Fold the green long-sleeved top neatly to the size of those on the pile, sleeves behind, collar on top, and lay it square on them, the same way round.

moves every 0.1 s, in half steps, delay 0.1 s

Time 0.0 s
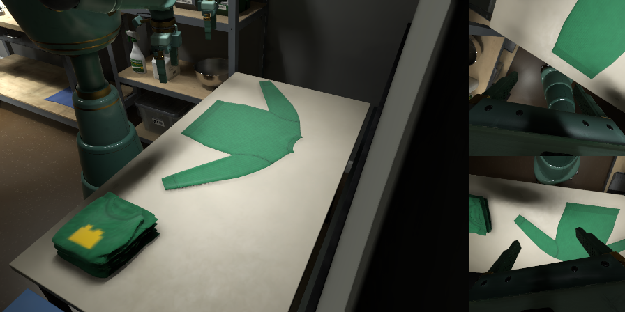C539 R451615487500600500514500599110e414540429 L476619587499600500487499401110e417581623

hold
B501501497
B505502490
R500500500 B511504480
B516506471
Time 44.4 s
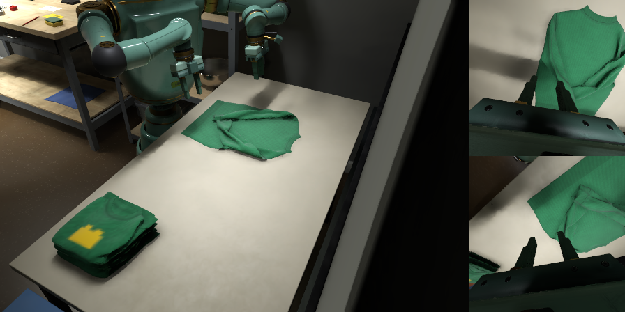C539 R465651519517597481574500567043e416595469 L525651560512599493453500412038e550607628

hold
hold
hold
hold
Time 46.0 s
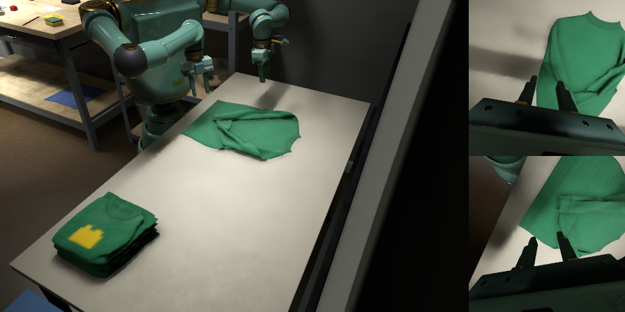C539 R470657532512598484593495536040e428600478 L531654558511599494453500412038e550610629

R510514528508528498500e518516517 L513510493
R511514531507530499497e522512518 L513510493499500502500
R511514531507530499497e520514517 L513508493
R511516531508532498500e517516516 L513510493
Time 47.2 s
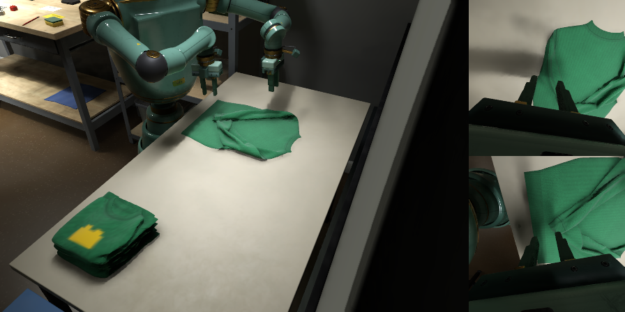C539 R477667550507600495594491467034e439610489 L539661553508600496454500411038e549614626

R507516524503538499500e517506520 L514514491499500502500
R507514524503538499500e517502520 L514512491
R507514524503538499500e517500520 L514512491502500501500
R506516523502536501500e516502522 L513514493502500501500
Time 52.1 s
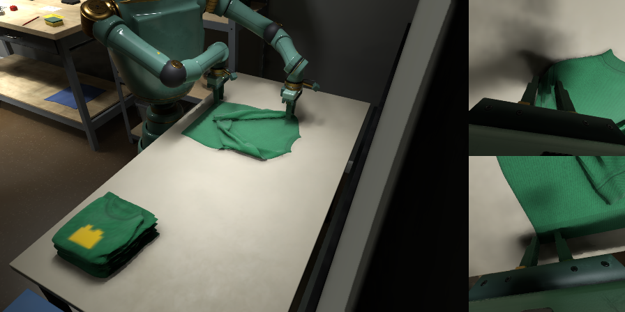C539 R484690576500600500454500411031e448627514 L557689544499600500454500411032e543627615

R500506500 L497510501
hold
L500500500
hold
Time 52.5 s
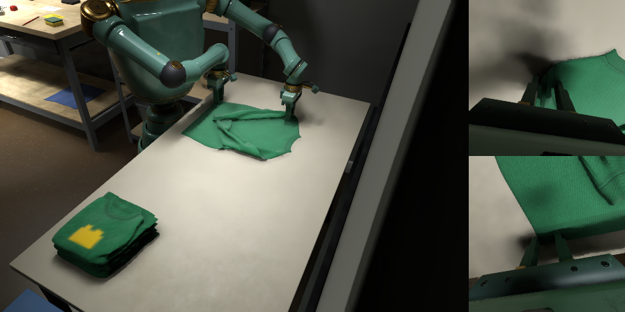C539 R484691576500600500454500411031e448628514 L557690544499600500454499411032e542628615

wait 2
R500502500 L499502502
R500504500 L499504502
R497506501 L499506502
L500506500
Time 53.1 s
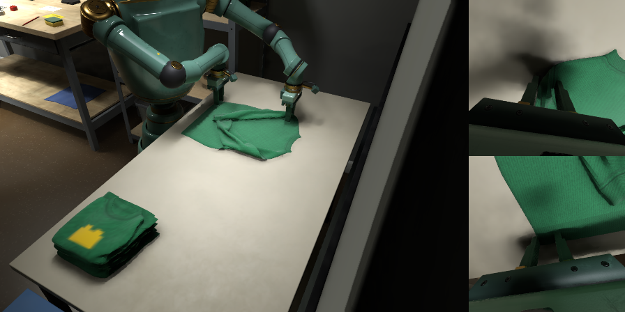C539 R484691576500600500454500411031e448628514 L557691544499600500454499411032e542628615

R500506500 L500508500
R500506500500500500494 L498508499500500500494
R498504499
R497504496500500500492 L498508499502500501494
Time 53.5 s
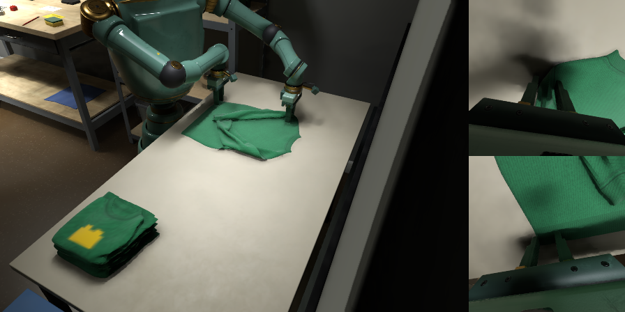C539 R484691576500600500454500411027e448628514 L557692544500600499454499411027e542629614

L498506499
R497506496503500499495 L498506499503500499495
R498506495 L497506496
R498504495500500500496 L497506496500500500494
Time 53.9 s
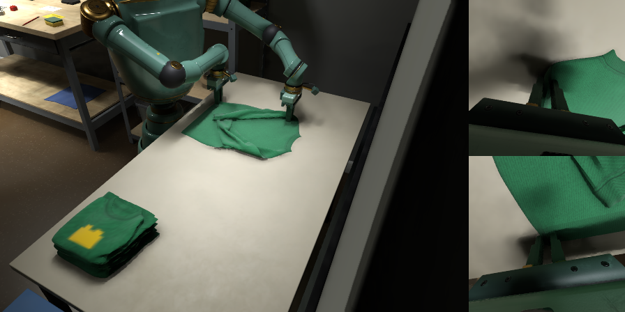C539 R484691576500600500454500411014e448628513 L557692543499600500454499411016e542629614

R498504495 L497506496500500500500
R497506496500500500497 L496506498500500500497
R497506494 L497506496
R497504494500500500495 L497506496500500500495
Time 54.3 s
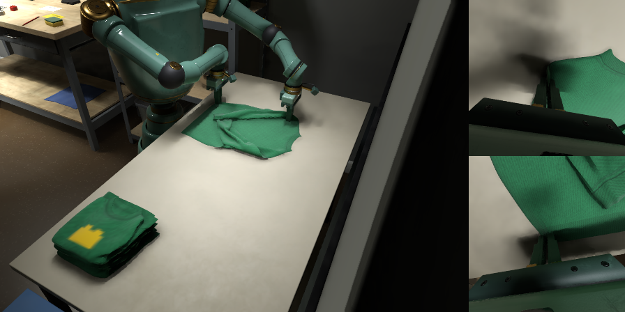C539 R483691575500600500454500411006e447628513 L556692543499600499454499411004e542629613

L496506495
R498506495
L496506498
L496506498
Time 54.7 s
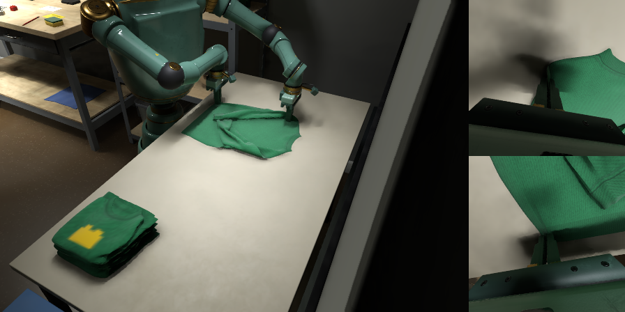C539 R483691574500600500454500411004e447628512 L556692542500600499454499411003e542629613

hold
hold
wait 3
R497500496500500500500 L498500499503500499500
R496494495503500499500e498492487 L497492496505500498500
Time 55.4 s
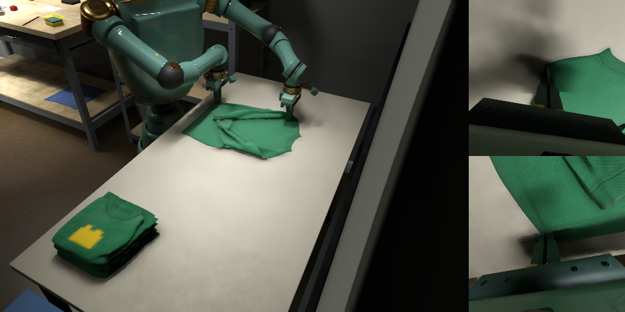C539 R483691574500600500454500411004e447628512 L556692542500600499454499411003e542629613

R496488495506500497500e497486480 L497484494508500498500
R493484496506500497500e496486478 L498478492509500496500
R492480494508500498500e491492475 L496478491509500496500
R493480492509500496500 L495476488509500496500
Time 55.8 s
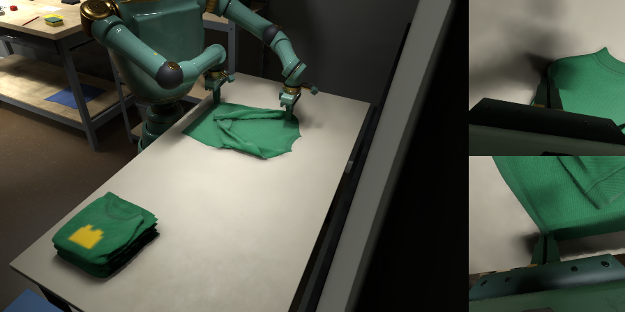C539 R482689573502600503454504411004e446626508 L556689541502600504454505411003e542627609

R491480491512500495500 L494476486509500496500
R491484491512500495500 L491478482510500494500
R491488491512500495500 L491482482510500494500
R491492491510500494500 L491486482512500495500
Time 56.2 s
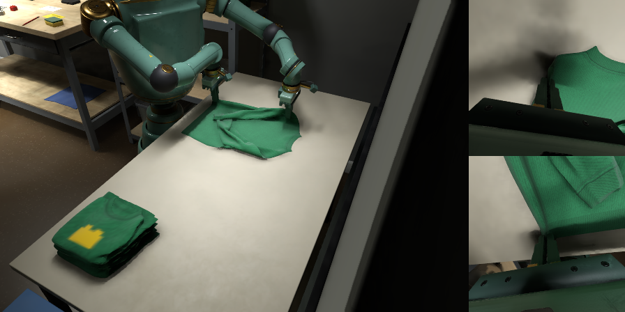C539 R480685571506599511455513412004e442626502 L554684538505599511454512412003e542625603

R494494490510500494500 L491488482512500495500
R494496490509500496500 L491492484510500494500
R493496492508500498500 L492494485508500493500
R494498494506500497500 L494496490507500495500
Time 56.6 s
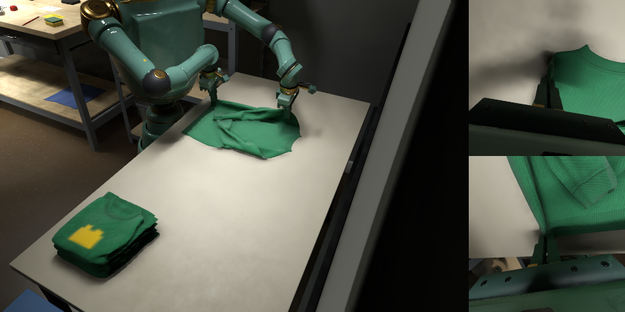C539 R479684569510598518455521413004e437628497 L553682534509598519455521413003e540622595

hold
L499498497
L500500500
hold
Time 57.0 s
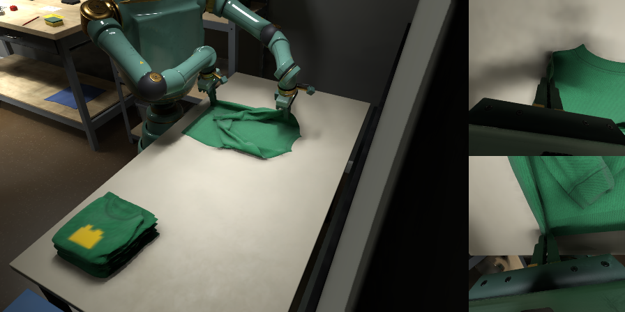C539 R478684568511597521456524414004e435629495 L552682532511597522455524414003e539622592

hold
hold
hold
R498500499503500499500 L496500495503500499500
R496500495506500497500 L494498490506500497500
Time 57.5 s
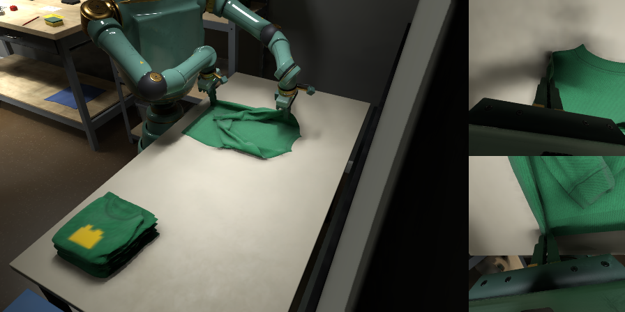C539 R479684568511597521456524414004e435629495 L552682532511597522455524414003e539622592

R494500494509500496500 L491498482509500496500
R494500494509500496500 L490498481509500496500
R495502493511500497500 L489500478509500496500
R495504493512500495500 L491500479510500494500
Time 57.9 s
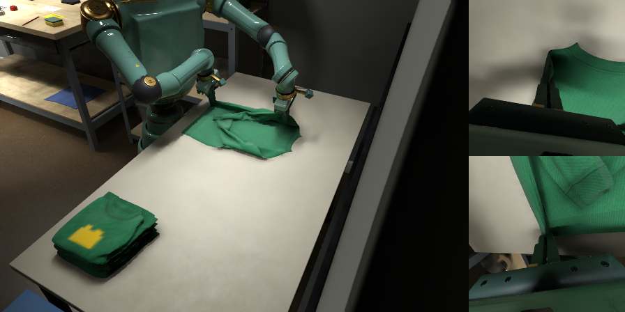C539 R478684567514595527456530415004e431631493 L550682529513595528456531416003e536621586

R494506490513502493500 L489504478511500492500
R493508492511502492500 L489508478511500492500
R495510493510500494500 L490510481510500494500
R497512494509498496500 L492512485509500496500
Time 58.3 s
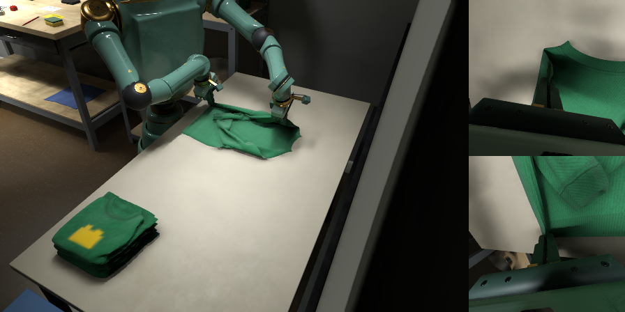C539 R476685565518592534457539418004e423635489 L548683524518592535458539418003e529620576

R497512494508500498500 L495512488506500497500
R497512496506500497500 L496510491505500496500
R498508499504500497500
L498502499
